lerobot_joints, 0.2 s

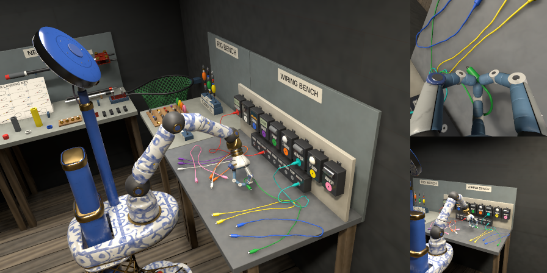R joints 10 31 16 97 -47 63 -70, 545 -118 893, 2 -53 -85, -17 83 -53, 6, tips 0 -13 130, 10 4 132, -8 3 132. Torso joints 439. Base. Camera -45 -1334 1930, 28 83 -49, 92 -37 -10
{"j1.pos": 10.5, "j2.pos": 31.0, "j3.pos": 16.5, "j4.pos": 97.2, "j5.pos": -46.8, "j6.pos": 63.5, "j7.pos": -70.4, "grip.pos": 4, "thumb_x.pos": 0.0, "thumb_y.pos": -13.3, "thumb_z.pos": 130.0, "index_x.pos": 9.9, "index_y.pos": 3.8, "index_z.pos": 132.1, "middle_x.pos": -8.2, "middle_y.pos": 3.1, "middle_z.pos": 132.5, "t1.pos": 439.0, "forward.pos": 0.0, "left.pos": 0.0, "turn_left.pos": 0.0}

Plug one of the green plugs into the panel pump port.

{"j1.pos": 13.4, "j2.pos": 30.3, "j3.pos": 19.9, "j4.pos": 98.2, "j5.pos": -54.9, "j6.pos": 58.4, "j7.pos": -85.8, "grip.pos": 0, "thumb_x.pos": 0.0, "thumb_y.pos": -10.3, "thumb_z.pos": 129.2, "index_x.pos": 0.4, "index_y.pos": -0.2, "index_z.pos": 126.0, "middle_x.pos": 2.3, "middle_y.pos": -0.9, "middle_z.pos": 125.5, "t1.pos": 438.7, "forward.pos": -0.1, "left.pos": 0.0, "turn_left.pos": 0.0}
